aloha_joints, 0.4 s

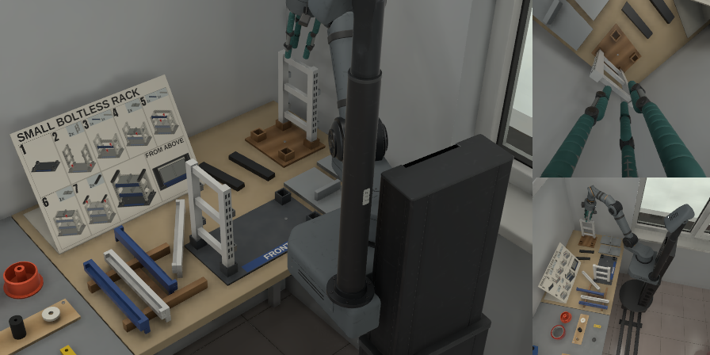R joints 14 6 31 60 -21 92 -56, 665 -177 288, 23 3 -97, -12 99 1, 40. Torso joints 760. Base. Camera -937 861 1311, 69 -40 -60, -51 -86 -1
[0.252, 0.111, 0.546, 1.042, -0.368, 1.613, -0.972, 0.31, 0.760, 0.000, 0.000, 0.000]

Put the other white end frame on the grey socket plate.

[0.279, 0.107, 0.612, 0.976, -0.349, 1.599, -1.010, 0.31, 0.760, 0.000, 0.000, 0.000]
